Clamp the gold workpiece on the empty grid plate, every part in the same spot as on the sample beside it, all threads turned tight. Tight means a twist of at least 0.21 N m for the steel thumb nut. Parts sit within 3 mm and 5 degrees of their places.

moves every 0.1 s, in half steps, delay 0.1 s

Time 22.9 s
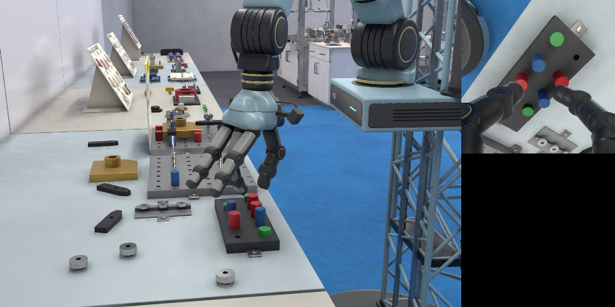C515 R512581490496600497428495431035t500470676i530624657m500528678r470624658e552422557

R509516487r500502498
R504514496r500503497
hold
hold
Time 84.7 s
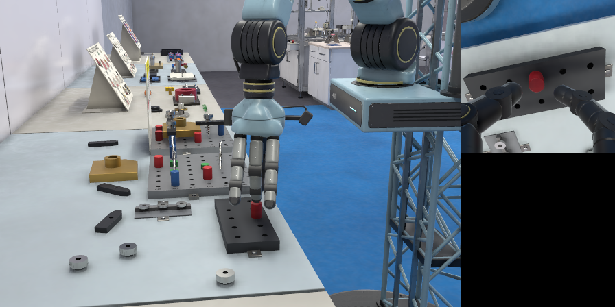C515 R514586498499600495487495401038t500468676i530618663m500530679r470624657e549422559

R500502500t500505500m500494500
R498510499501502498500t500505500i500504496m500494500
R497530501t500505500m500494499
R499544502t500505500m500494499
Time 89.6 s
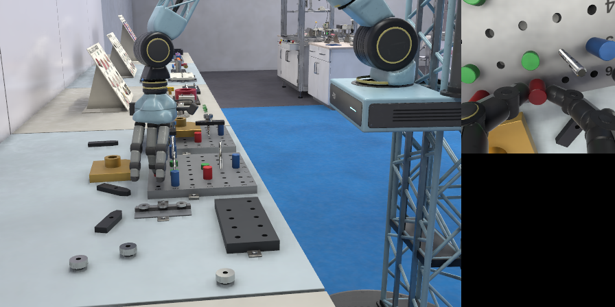C515 R456594567500600496486497401018t500478676i530595676m500519678r470595676e520432598

hold
R500498500t500499500
R500494500t500499500m500501500
R500482500t500497500m500503500e512490495
R496470503500498500500t500493500i500510495m500507500r500510495
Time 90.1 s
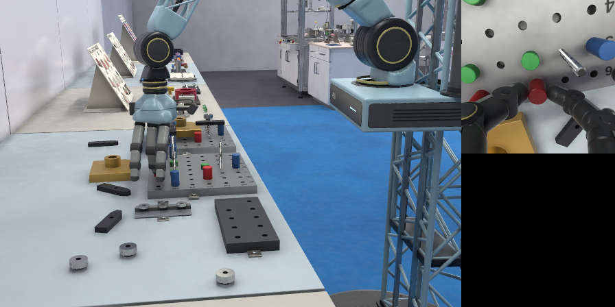C515 R456594567500600496486497401021t500476676i530595676m500521678r470595676e520432598

R484460510500492500500t500490500i500517491m500510500r500519489
R467458521500484500500t500489500i500519489m500511500r500520488
R443468538500472500500t500489500i500515490m500511500r500518488
R420480552500460500500t500491500i500510492m500509500r500512491
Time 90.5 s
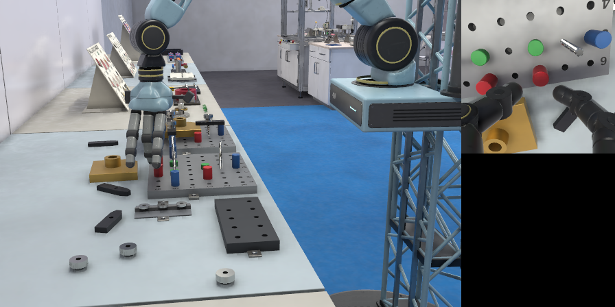C515 R453586569500600497492497400040t500467676i530611668m500530678r470611667e523429600

R407490561500456500500i500507494r500508494
R407496561497456501500i500505496
R419500555497460501500r500502498
R431504548499466502500i500505496
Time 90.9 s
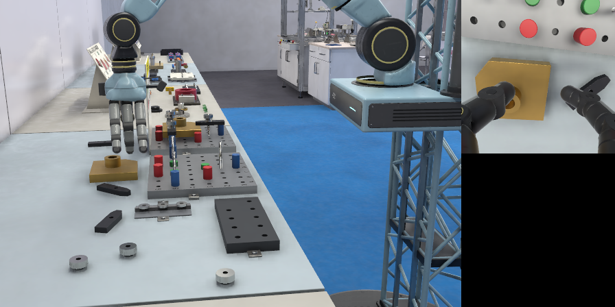C515 R434583581502600496524496403056t500459676i530619662m500539678r470624658e515436612

R456512529499478502500i500503497r500501499
R477518515501490503500i500502498r500503497
R491516504i500503497r500503497
R498512499500500500500r500504496
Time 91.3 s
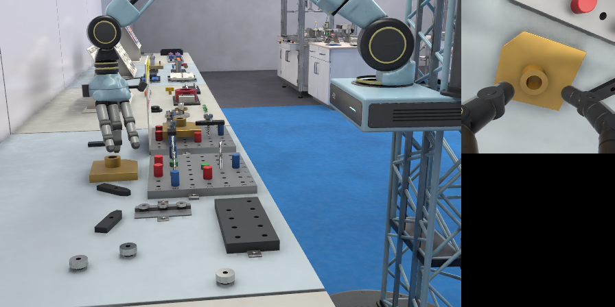C515 R424585589502600496541495409057t500459676i530622660m500539678r470622660e509444618

R501506498500500500500
R500502500
hold
hold
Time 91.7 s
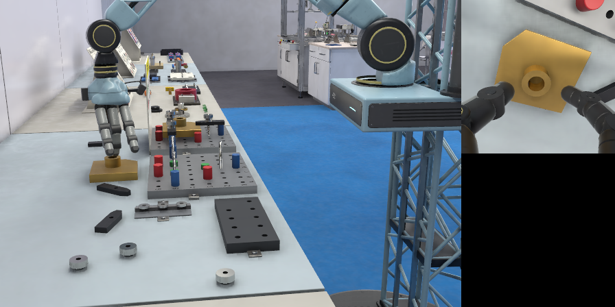C515 R423587589502600496541495409057t500459676i530622659m500539678r470621660e508445618

R502504501t500504500i500503497m500496500r500504497
R502510501t500505500m500495500
R499530502t500506500m500495500
R497548501t500506500i500503497m500495500
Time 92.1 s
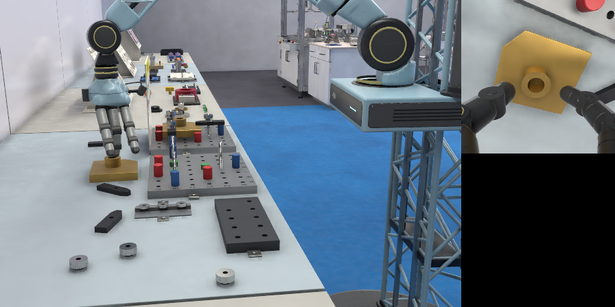C515 R423588589502600496541495409052t500461676i530622660m500536678r470624658e507445618

R500542500t500506500m500495500
R500518500t500506500m500495500
R502504501t500506500m500495500
Rt500502500m500495500
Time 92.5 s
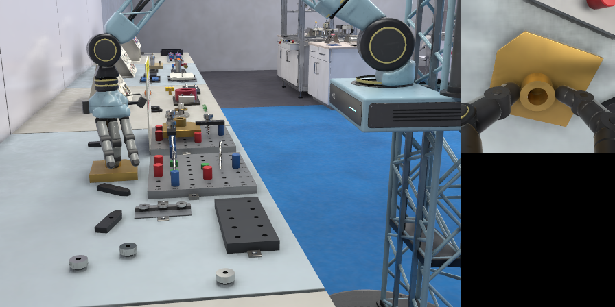C515 R423595589502600496541496409040t500467676i530621660m500530678r470625657e504449618

Rt500500499m500495500
Rt500510497i500502498m500486496r500497502
Rt500520493i500499501m500473489r500493506
Rt500528489i500495504m500463482r500493506
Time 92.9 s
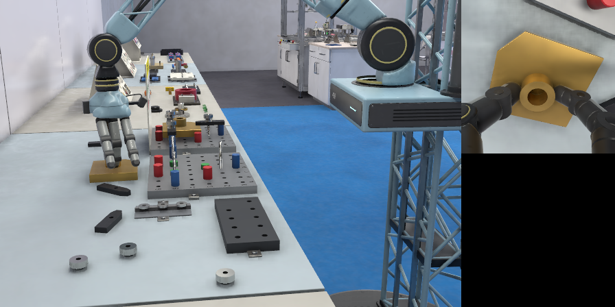C515 R423596589502600496541496409035t500468676i530621661m500527678r470624658e504449618

Rt500527490i500493506r500492506
R500496500i500492506m500463483r500492506
R502482501i500493505r500492506
R503462499r500492505
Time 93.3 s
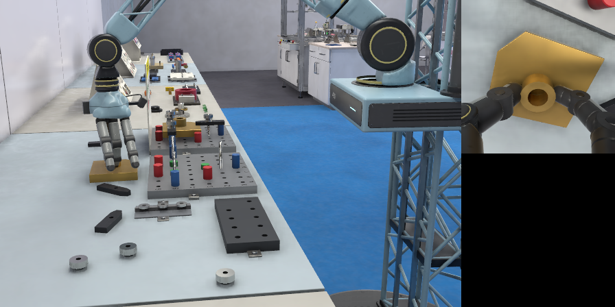C515 R423596589502600496541496409032t500470675i530613667m500526678r470614665e504449618

R511432496i500499501r500492505
R521410495500502500500r500492505
R539408493r500492505
R555420489
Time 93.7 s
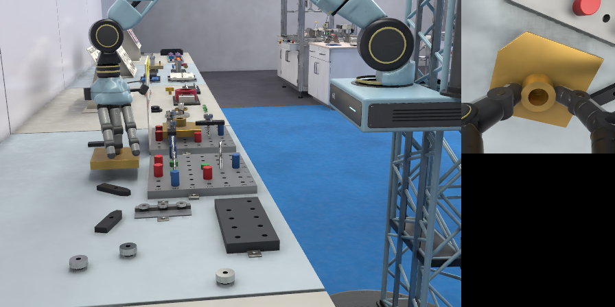C515 R426584588502600496540496409032t500471675i530607671m500526678r470605671e510442618

R570434486
R580446484498502499500
R587460483
R589470482501502498500
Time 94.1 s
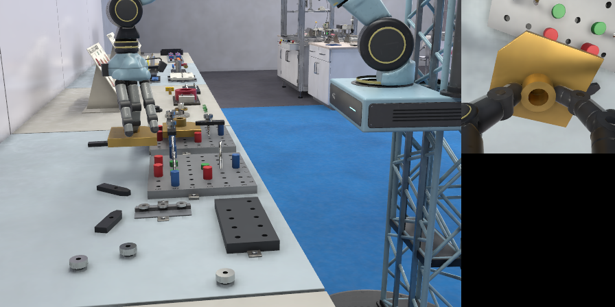C515 R440571585501600496540496408032t500471675i530608670m500526678r470599675e524428617

R590478480501502498500
R590482480
R589488484499502497500
R581494485
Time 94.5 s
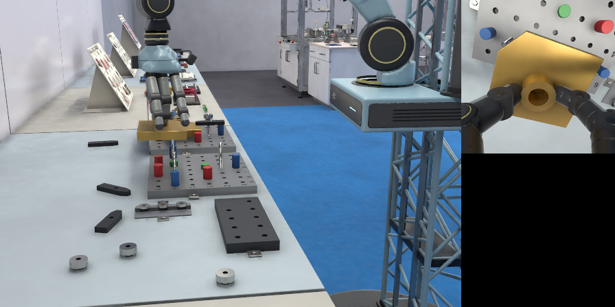C515 R459567581501600496538496408032t500471675i530608670m500526678r470599675e538418615

R555506488
R528514494
R507516499
R502510501
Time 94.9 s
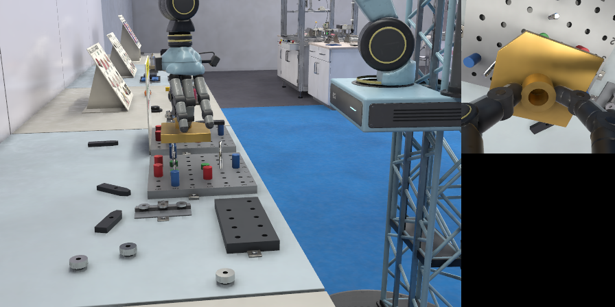C515 R472568578501600496538496407032t500471675i530608670m500526678r470599675e544415613

R502502501
hold
hold
hold
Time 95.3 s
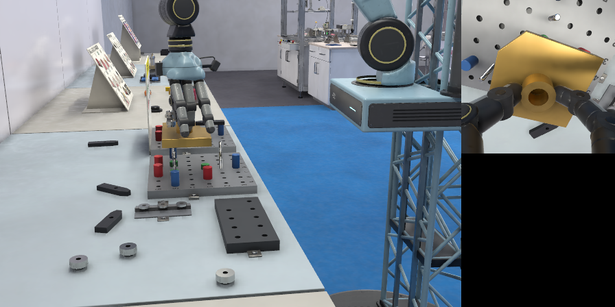C515 R472571578502600496538496408032t500471675i530608670m500526678r470599675e542416613

R501506503497500501500
R502522505497498501500
R502540505498498499500
R499550502
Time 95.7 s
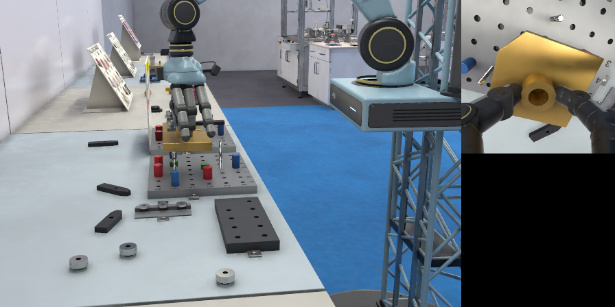C515 R472575579502600495539495408032t500471675i530608670m500526678r470599675e540417614

R500546500
R501532498
R501518498
R499512497
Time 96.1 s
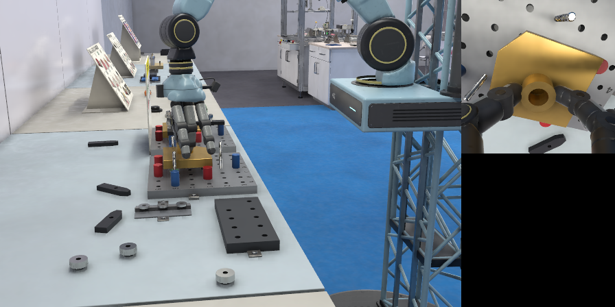C515 R472585579502600495539494408032t500471675i530608670m500527678r470599675e532422613

R498504499
hold
hold
hold
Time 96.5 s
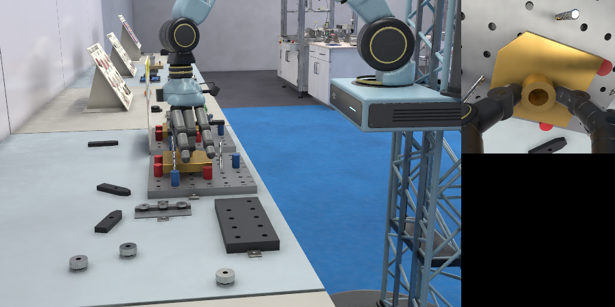C515 R472587579502600495539494408032t500471675i530608670m500527678r470599675e530423613

Rt500525491m500462482r500499500
R502498501t500513497m500480493
Rt500501500m500499500r500501500
Rt500500499m500501500r500501500
R500496500t500500499
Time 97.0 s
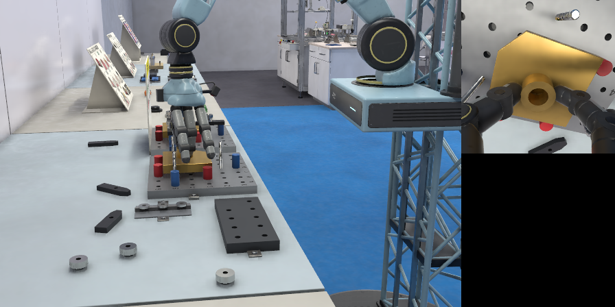C515 R472587579502600495539494408035t500469676i530608670m500528679r470599675e530423613

Rt500500499m500500499
Rt500499500
R502492501t500496500i500501499m500504500r500502499
R502482501t500492500i500508494m500508500r500513492
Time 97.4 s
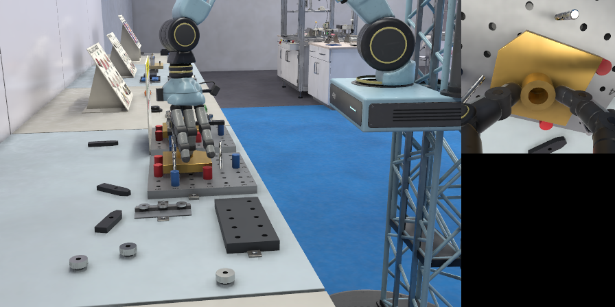C515 R472586579502600495539494408038t500468675i530608670m500529678r470599675e531423613

R502466501i500512491m500507500r500518488
R500452500t500497500i500511491m500503500r500517488
R500448500i500509493r500512491e539474497
R500452500i500506495r500509493
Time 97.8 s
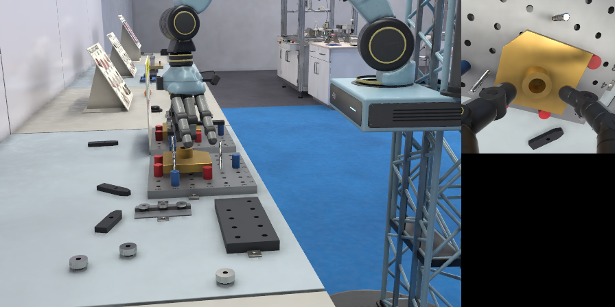C515 R472578579502600495539494408051t500462675i530619662m500536678r470617663e536420614

R500468500
R500486500r500503497
hold
hold
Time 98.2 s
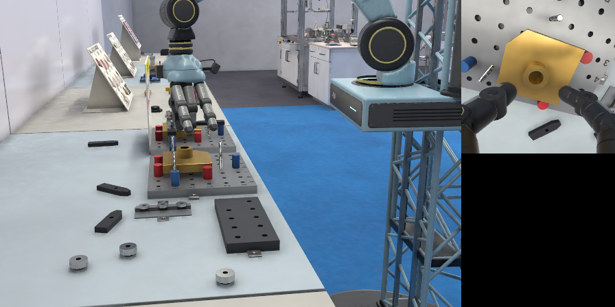C515 R472572579502600495539494408050t500462675i530624657m500536678r470623659e541416613

Ri500500499r500504496
Rt500498502m500503501
Rt500484505i500501499m500516504
Rt500465505i500503497m500535504
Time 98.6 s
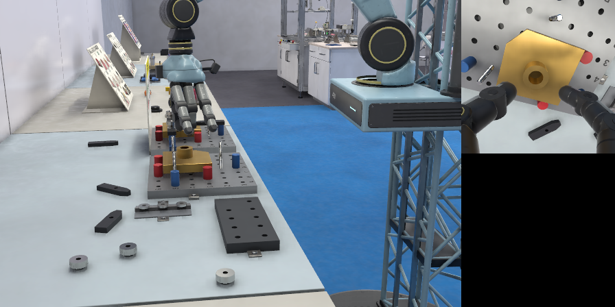C515 R472572579502600495539494408053t500460676i530621661m500537679r470622660e541416613

Rt500452499i500503497m500541500
Rt500460496i500505496m500538496
hold
hold
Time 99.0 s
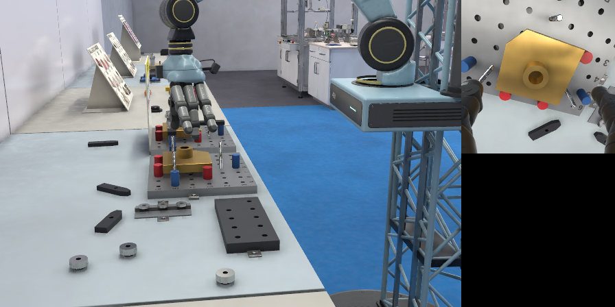C515 R472572579502600495539494408147t500414678i530621660m500584680r470622659e541416613

Rt500496498
Rt500498499i500502498
R497488501t500502499i500501499m500497499r500503497
R491468504t500506499m500494499
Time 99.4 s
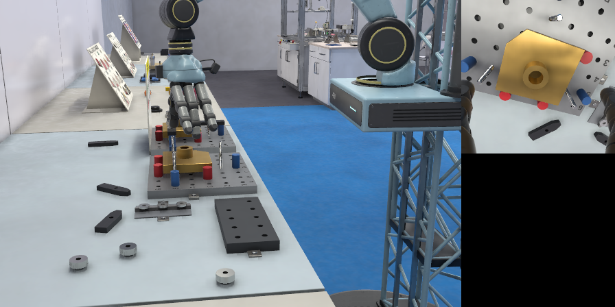C515 R472572579502600495539494408152t500408676i530623658m500590679r470622659e541416613

R471450512500502500500t500509500m500491500
R445442524500504500500t500510500m500491500
R419446536502504501500t500510500m500490500
R403456550502506501500t500508500m500490500
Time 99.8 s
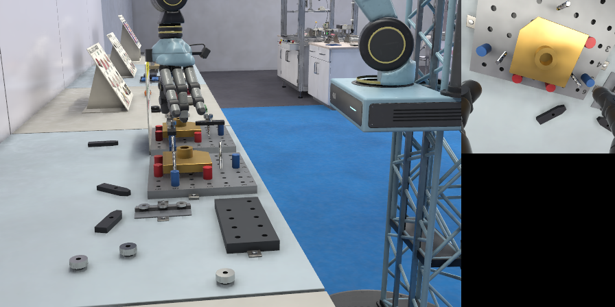C515 R463561583501600495537495407136t500419676i530623659m500578679r470621660e544415615

R399470559502506501500t500506499m500489499
R399480563502506501500t500506500m500489500
R403488568502506501500t500506500m500489500
R408492572502508501500t500507500m500489500
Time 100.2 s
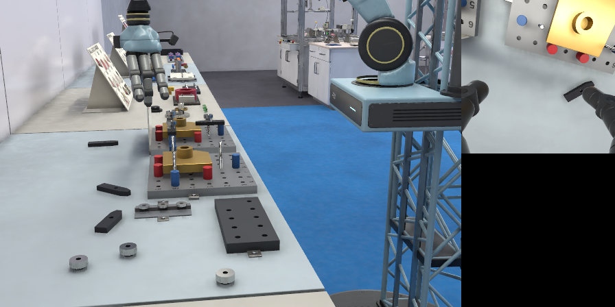C515 R442555595501600496533496406114t500427676i530623659m500565678r470621660e536420620

R413496580502508501500t500508500m500489500
R419500582504506502500t500509500m500489500
R425502588503506504500t500509500m500489498
R430504590503506504500t500509500m500488493
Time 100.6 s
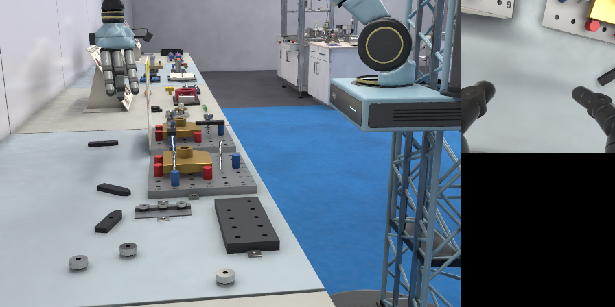C515 R423554613501600497528497404092t500436676i530623659m500551678r470621660e525429626

R436506596502506501500t500509500m500489488
R440512597502506501500t500509500m500490485
R444518604503508504500t500509500m500490489
R451522607503508504500t500509496m500496494
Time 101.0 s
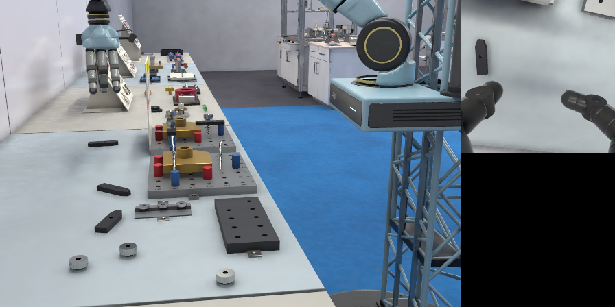C515 R409556634501600498524498403067t500446676i530623659m500536663r470621660e516439634

R458532606504506502500t500510491m500497498
R464548607504506502500t500511487m500497500
R471568593t500510485m500497500
R481590569502504501500t500510489
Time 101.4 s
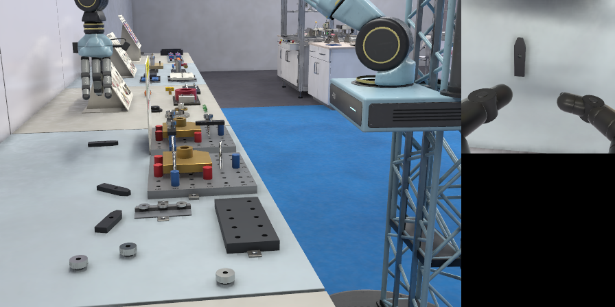C515 R401565657500600499519499402048t500459666i530623659m500531660r470621660e508451643

R488608537t500505499m500497499r500503497
R496616512t500503503i500499501m500489495r500500499
R500604500t500496501i500502498m500501500r500504497
R501582498t500500497m500503501
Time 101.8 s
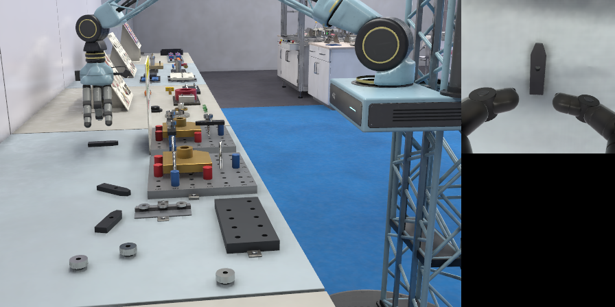C515 R399588665501600499517499402034t500466661i530622660m500524658r470619662e501465649

R499556497t500501497
R501534498t500503498
R501516498
Rt500502500i500504496r500503497
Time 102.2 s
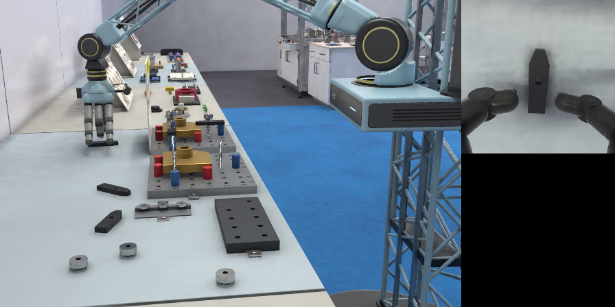C515 R399599664500600500518500402039t500467658i530622660m500529660r470623659e498472650

hold
hold
R500502500
R502510501
R502530501
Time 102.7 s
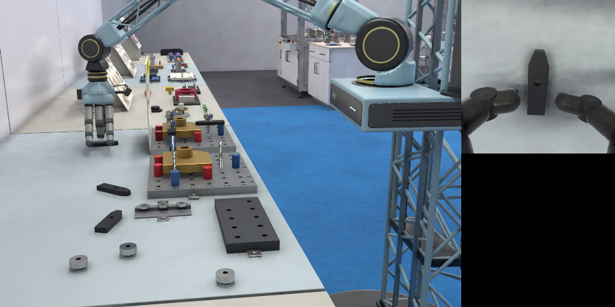C515 R399600664500600500518500402037t500468658i530622659m500529660r470622659e498472650

R501546498
R499538497
R500518500
Rm500501501
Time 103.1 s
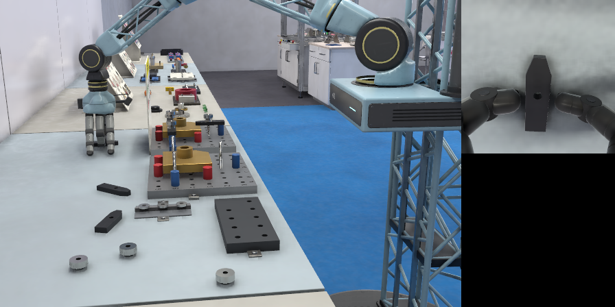C515 R399607664500600500518500402037t500469657i530622659m500529659r470622659e496476650

hold
Ri500504496
hold
Rt500501501i500503497m500499501r500502498
Rt500505501m500496501
R500504500
Rt500504500i500503497m500496500r500503497
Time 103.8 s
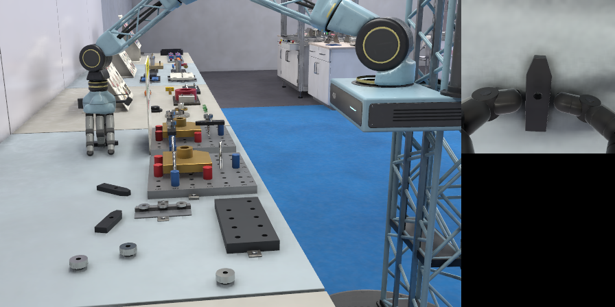C515 R399607664500600500518500402033t500471658i530622660m500527660r470621660e496476650

R501504498t500503500m500495500
hold
Rt500503500m500496500
Rt500503500m500496500
Rt500498500m500500501
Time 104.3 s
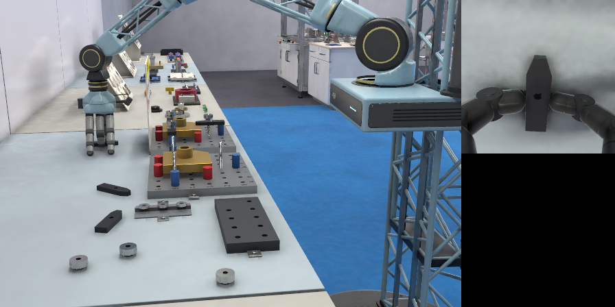C515 R399607664500600500518500402024t500475658i530621660m500522660r470621660e496476650

Rt500501499i500502498m500496498r500502498
Rt500503498i500499501m500492496r500499501
Rt500506497i500495504m500490495r500495504
Ri500492506r500492506
R500502500502500501500t500507498i500491507m500490496r500491507
R501502503
Rt500507498i500492506r500492506
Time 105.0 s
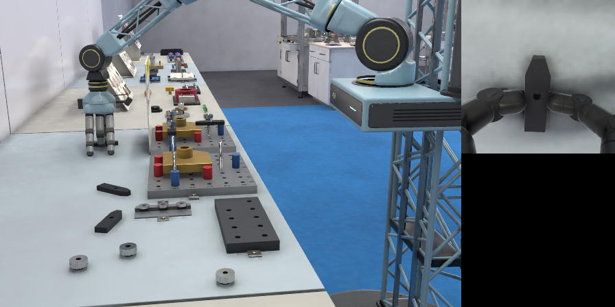C515 R399607664500600499518499402021t500475657i530619662m500519659r470618662e496476650

R500504504m500489495r500492506
R500500504
R500482504i500492506r500492506
R500456504r500491506
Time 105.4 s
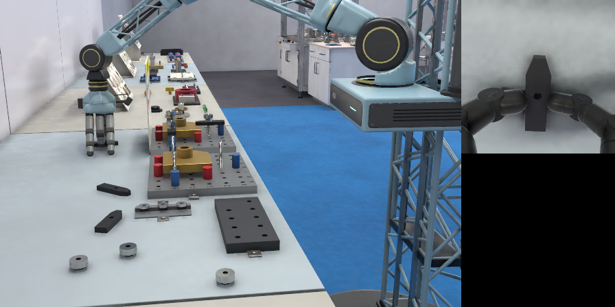C515 R399606664500600498518498402021t500476657i530617664m500520659r470616664e496476651

R502422501t500507497i500492505
R499394488502502501500
R491396451500514500500r500495503
R481414408500526500500i500495503r500494503
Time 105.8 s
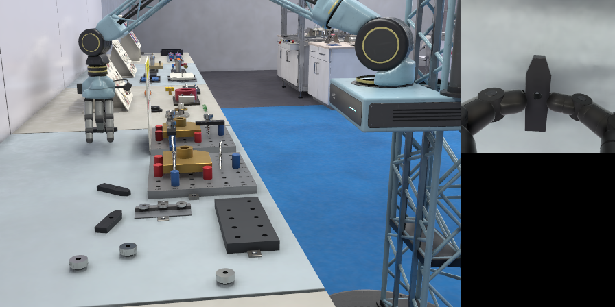C515 R399592663499600500517500401020t500476657i530606671m500520659r470607670e500467649

R479444377501536498500i500494503
R484464371501542498500r500496502
R494480378500542500500r500495502
R503488383498542499500i500496502
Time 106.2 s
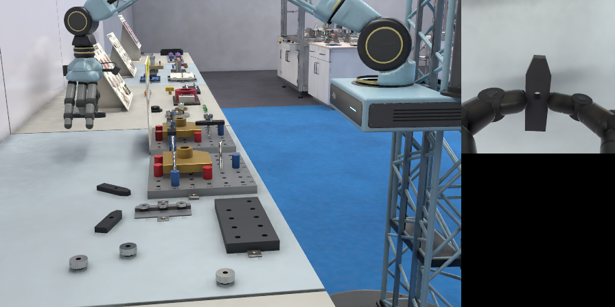C515 R395578640499600500492500400020t500476657i530600674m500520660r470601674e500459634

R515494394498542499500
R522498403500542500500r500497501
R535498417500544500500
R545498424498544499500
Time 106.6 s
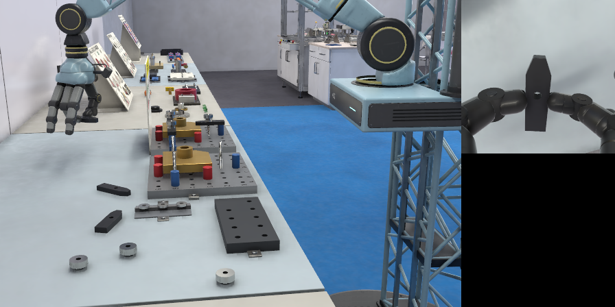C515 R397577617499600500460500408020t500476657i530597676m500520660r470596676e501454619

R555498436498542499500
R564498445500542500500
R575498453498544499500
R585498464498544499500e547448459
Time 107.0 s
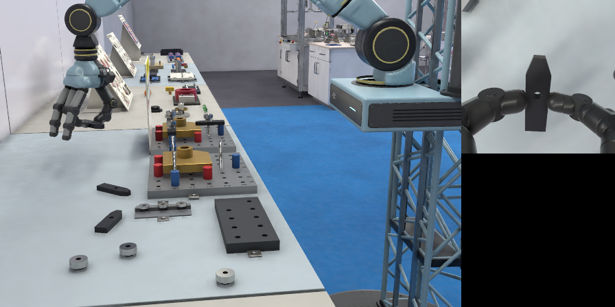C515 R409577602499600500432500426020t500476657i530597676m500520660r470595676e507445608

R597498477498542499500
R606498484501542498500
R616498496501542498500
R623500506499542497500
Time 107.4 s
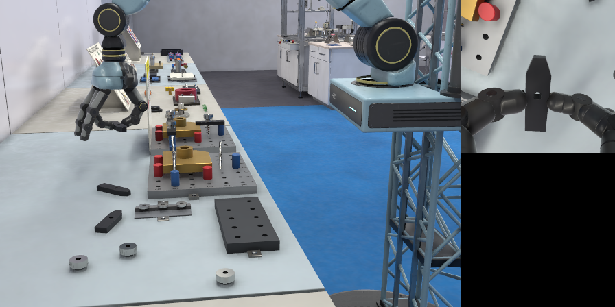C515 R429577596499600500412499452020t500476657i530597676m500520660r470595676e518433601

R625500514499540497500
R618500519499536497500
R586510516499526497500
R551518510501514498500
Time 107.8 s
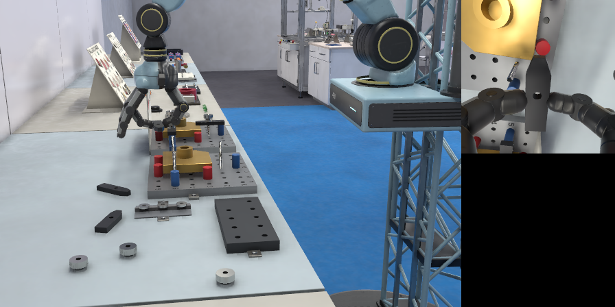C515 R455578598499600500402499481020t500476657i530597676m500520660r470595676e533421599

R520520505
R504516500
hold
hold
